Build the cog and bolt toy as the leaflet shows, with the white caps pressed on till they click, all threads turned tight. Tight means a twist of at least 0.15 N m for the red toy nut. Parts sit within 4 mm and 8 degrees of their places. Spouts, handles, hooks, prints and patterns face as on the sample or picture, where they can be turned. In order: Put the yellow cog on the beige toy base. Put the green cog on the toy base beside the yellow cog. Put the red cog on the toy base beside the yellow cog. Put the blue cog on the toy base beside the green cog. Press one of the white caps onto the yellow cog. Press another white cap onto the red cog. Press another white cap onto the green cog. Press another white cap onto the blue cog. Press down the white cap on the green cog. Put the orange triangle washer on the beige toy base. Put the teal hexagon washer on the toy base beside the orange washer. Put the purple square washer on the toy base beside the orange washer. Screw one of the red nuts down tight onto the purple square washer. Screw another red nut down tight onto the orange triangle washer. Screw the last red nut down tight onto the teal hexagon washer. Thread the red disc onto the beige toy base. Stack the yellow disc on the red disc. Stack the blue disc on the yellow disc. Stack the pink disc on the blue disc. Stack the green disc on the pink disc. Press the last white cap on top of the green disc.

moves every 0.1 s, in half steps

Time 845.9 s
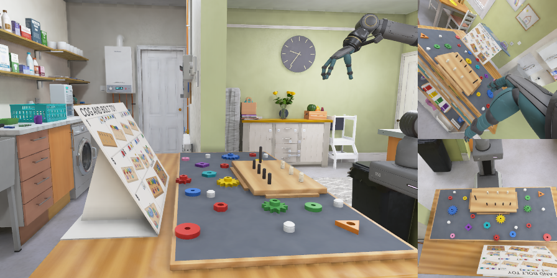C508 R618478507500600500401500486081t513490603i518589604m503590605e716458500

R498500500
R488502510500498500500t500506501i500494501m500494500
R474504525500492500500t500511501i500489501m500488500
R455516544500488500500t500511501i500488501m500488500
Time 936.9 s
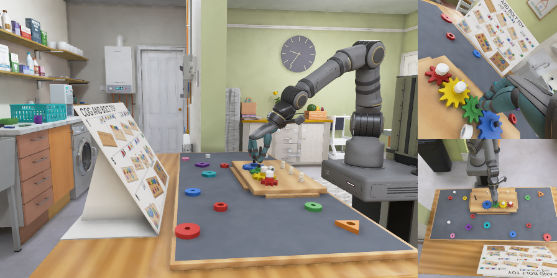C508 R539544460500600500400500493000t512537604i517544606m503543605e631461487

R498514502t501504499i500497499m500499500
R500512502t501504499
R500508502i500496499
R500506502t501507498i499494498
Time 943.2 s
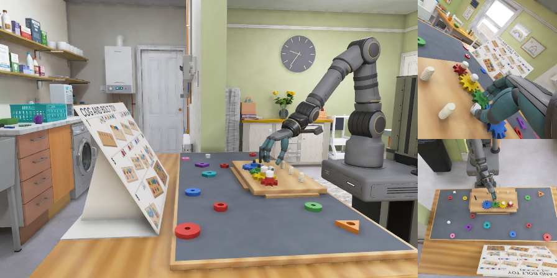C508 R550547464476596482412471462029t513518604i518560605m503560605e637456504

R498530500
R498526500
R498516500
hold
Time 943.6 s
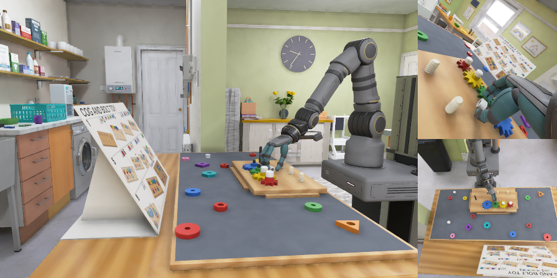C508 R550551463476596483412471462029t513518604i518560605m503560605e633457502

hold
hold
R498500502t500504500i500495500m500495500
R498502502
Ri500495500m500495500
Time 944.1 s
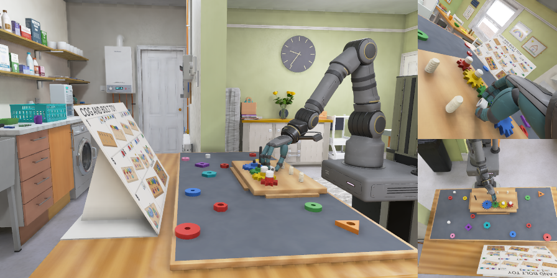C508 R550552464476596483412471462022t513521604i518556605m503556605e633457502

R500500500t500503500i500495500m500495500
R500500500i500495500m500495500
Rt500503501i500495500m500495500
Rt500499500i500499500m501500500
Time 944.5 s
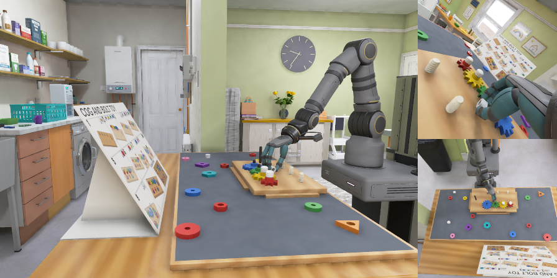C508 R550552463476596482412471462017t513523605i518552606m503551606e633457502

Rt500504499i500497499m501499499
Rt501508498i500495498m500498499
Rt501511497i500494497m500497498
Ri500494498
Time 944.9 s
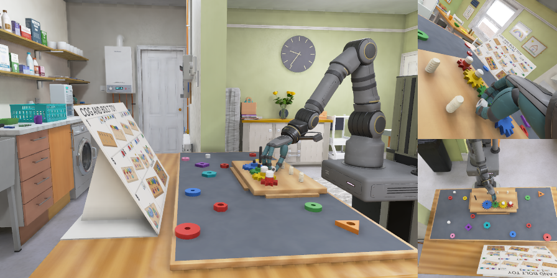C508 R550552463476596483412471462015t513524604i518551605m503551605e633457502

Rt501510497i499493498m500496499
hold
hold
hold
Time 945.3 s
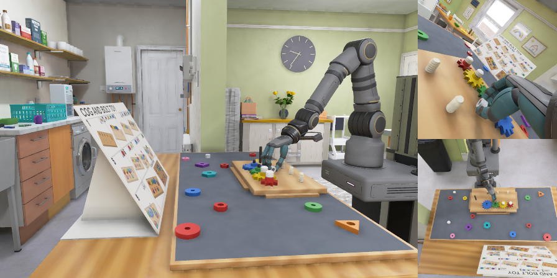C508 R550552463476596483412471462014t513524604i517552605m503551605e633457502

R500488500
R500476500
R500470498502500502500
R501470494507498505500
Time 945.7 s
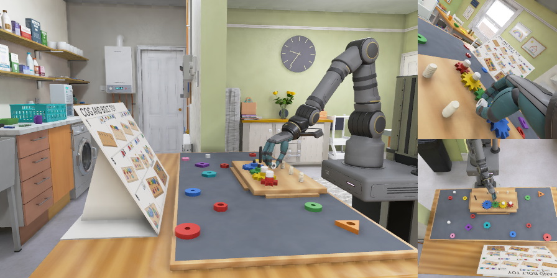C508 R550548463476596483412471461014t513524604i517552605m503551605e635456503

R502472483514498507500
R503476477518498508500
R506480470522498507500
R508486470525498509500
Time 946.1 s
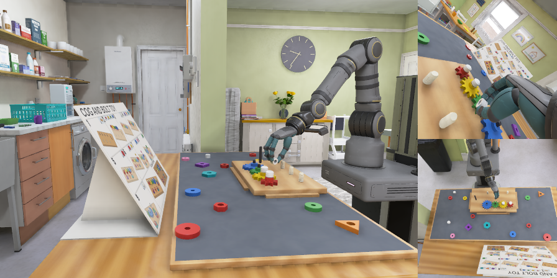C508 R551544459471595494414471457014t513524604i517552605m503551605e639456503

R507488466527498510500
R508490463531498511500
R510492461535498511500
R511496457538498512500
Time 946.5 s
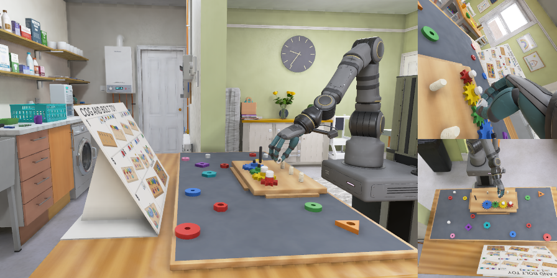C508 R552542451463592515417475450014t513524604i517552605m503551605e638456499

R510500455540498512500
R510502453542498513500
R510504453542500513500
R512506454542500513500
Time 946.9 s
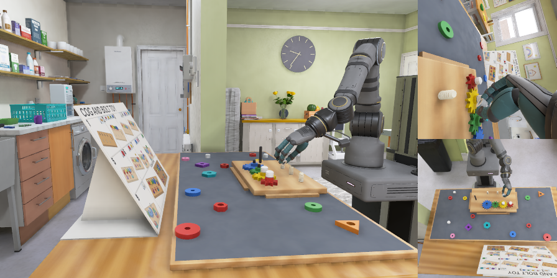C508 R554542444457583535419481444014t513524604i517552605m503551605e636458493

R512510454540498512500
R510514455540498512500
R509516457538498512500
R507518457535500511500
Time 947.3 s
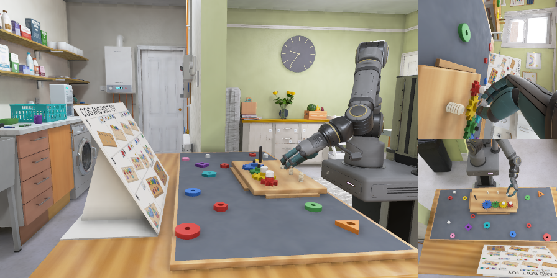C508 R556544436451569553421490440014t513524604i517552605m503551605e632462482

R508520461533500509500
R507522466530500508500
R506524472528500508500
R504526474524500507500e497538451
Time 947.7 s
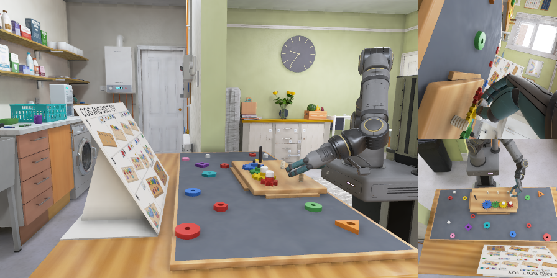C508 R557548430448554566421498439014t513524604i517552605m503551605e630469472

R502524483517500504500
R502516491
hold
hold
R498500500
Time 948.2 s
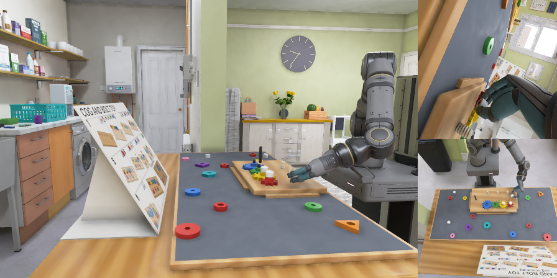C508 R557550429447550569421500439014t513524604i517552605m503551605e629473467

hold
Rt500510498i500493498
hold
R498502502
R498508502
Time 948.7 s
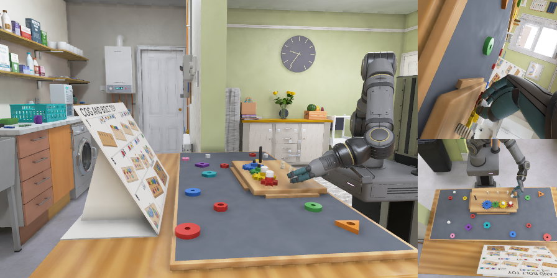C508 R557551429447550569421500439014t512524604i518551605m503551605e629473467

R500512502
R500512502
hold
R498504502
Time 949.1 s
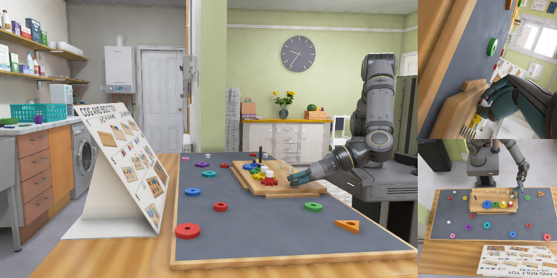C508 R557553429447550569421500439014t512524604i518551605m503551605e629474466

hold
hold
hold
R498498502t501505499i500497499m500498499
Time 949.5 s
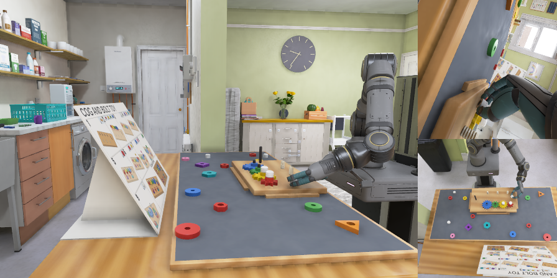C508 R557553429447550569421500439014t512524604i518551605m503551605e629474466

Rt501500500i500501500m500499500
Rt500499500m500501500
Rt500499500i500502500m500502500
Rt500498500i500502500m500503500
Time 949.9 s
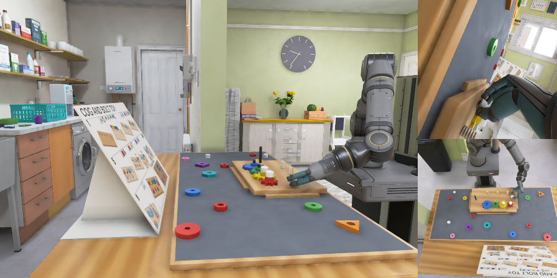C508 R557553429447550569421500439018t512522605i518553605m503552605e629474466

Rt500497500i500503500m500503500
Rt500492500i500509500m500510500
R498496500498500500500i500509500m500510500
R498492502491502496500t500496500
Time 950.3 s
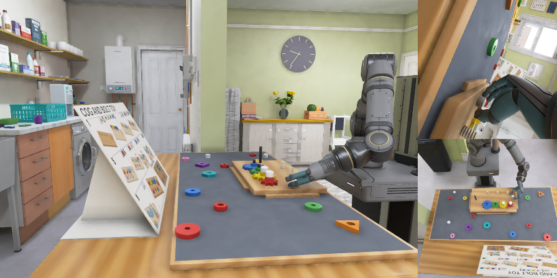C508 R557553429447550568421500439032t512516605i518560605m503561605e629474466

R498486502484502491500
R499482504477502487500
R497480505472504484500m501500500
R497480505467504483500
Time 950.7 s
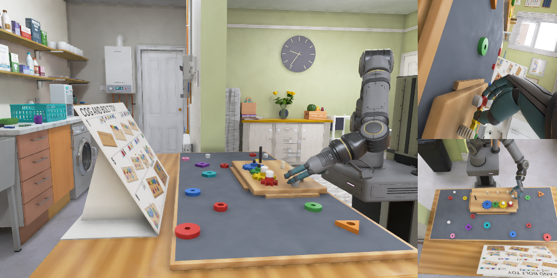C508 R557550429452562562420498440036t512515605i518563605m503564605e629470471

R495480505465506481500
R495482507465506479500
R495482507464506477500
R495484507464506477500
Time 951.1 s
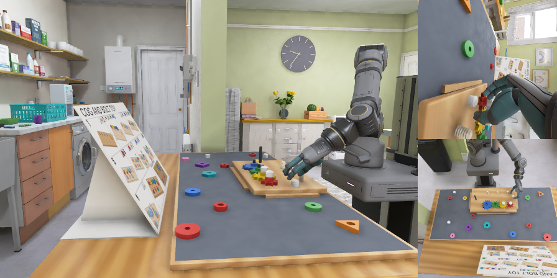C508 R557548429465582546417495444036t512515605i518563605m504564605e629464480

R495484507462508478500
R495486507462508476500
R495486507464508475500
R495486507466508475500
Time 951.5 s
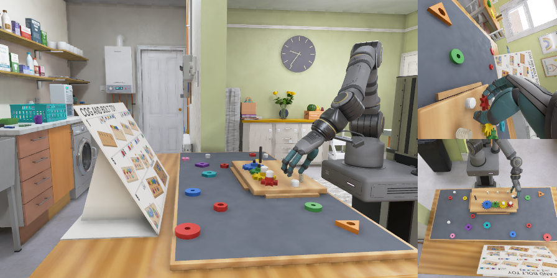C508 R557546429478593529414495449036t512515605i518563605m504564605e629462485

R495488507466508477500
R494490508468508478500
R495492505471506480500
R495494505473506481500
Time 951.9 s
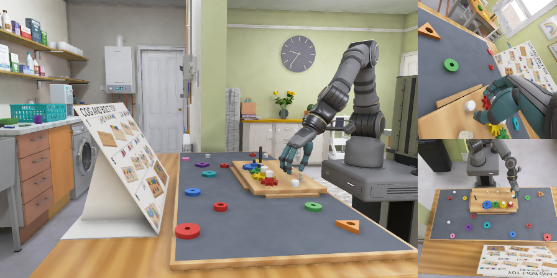C508 R557544429492599510411498454036t512515605i518563605m504564605e629460490

R495494505478506484500
R497496505485504489500
hold
hold
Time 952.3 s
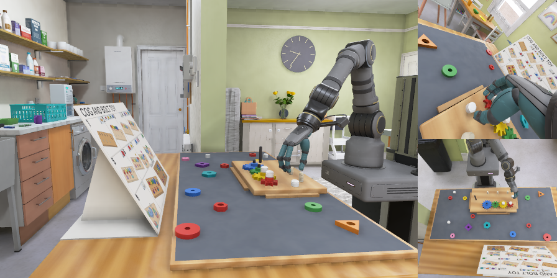C508 R556544430500600500410500457036t512515605i518563605m504564605e628460493

hold
R502504500500506500500t500501500i500499500
R504510499500512500500m500499500
R507522496500516500500
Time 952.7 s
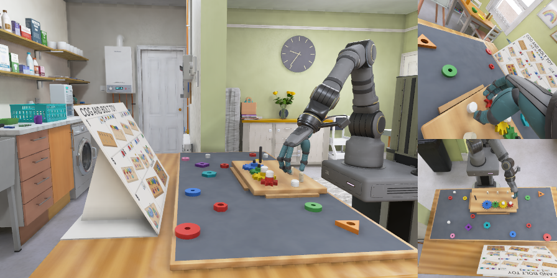C508 R557544429500600500409500460035t512516605i518563605m504564605e628460492

R507530496500518500500
R504534499
R502532500
R500522502
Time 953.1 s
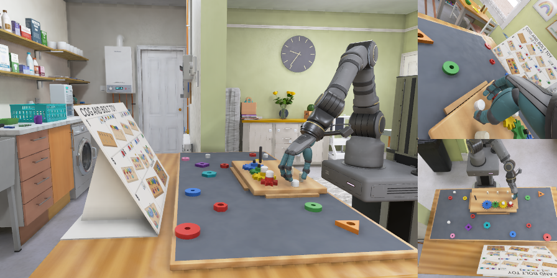C508 R558550429500600500406500467034t512516605i518562605m504563605e627461489

R498512502
R498504502
hold
hold
R498500502t500503500i500497500m500497500
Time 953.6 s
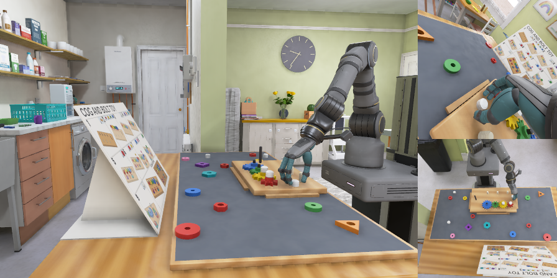C508 R558552429500600500406500467034t512516605i518562605m504563605e627462488

R497500503t500505500i500495500m500495500
Ri500495500m500495500
Rt500505500i500495500m500495500
Rt500505500i500495500m500495500
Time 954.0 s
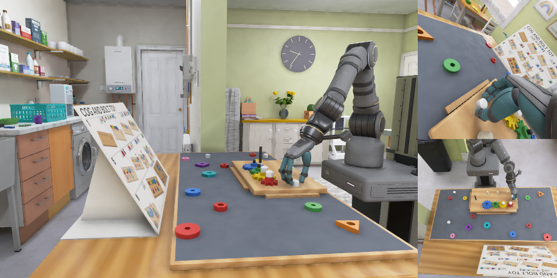C508 R557552429500600500406500467022t512521605i518556605m504557605e627462488

Ri500495500m500495500
Rt500504500i500495500m500495500
Rt500502500i500494500m500494500
Ri500498499m500499499
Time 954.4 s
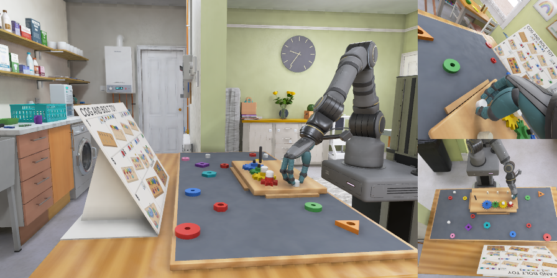C508 R557552429500600500406500467016t512523605i518551606m504552606e627462488

R499496504t501507498i500497499m500499499
R497478507500504500500t501513496i500495498m500498498
R491458514500506500500t501513496i499494498
R474444541500512500500t500508498i499495498
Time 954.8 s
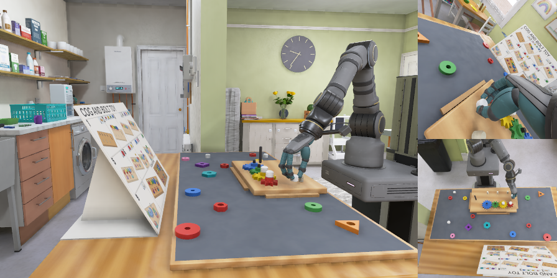C508 R557547430500600500405500469014t513526604i518552605m504553605e628461489

R458444569500516500500t500507498
R443456593500520500500
R437470602500520500500
R435486605500522500500
